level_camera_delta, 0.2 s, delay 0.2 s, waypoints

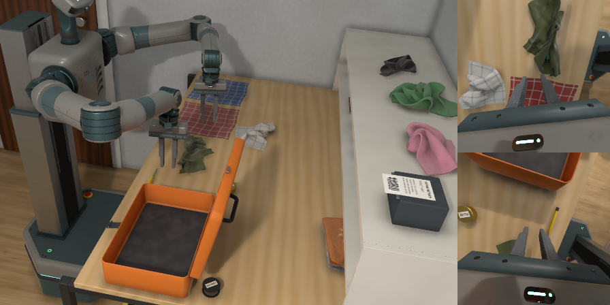R -158 978 1314, -2 100 -6, -100 -1 6, 30. L -24 965 1623, -1 99 -10, -100 -1 -7, 36. Base. Camera 1068, 4 57 82, 100 -6 0

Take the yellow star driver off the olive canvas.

R525489515507495499500 L522490537512490500500 B500501500
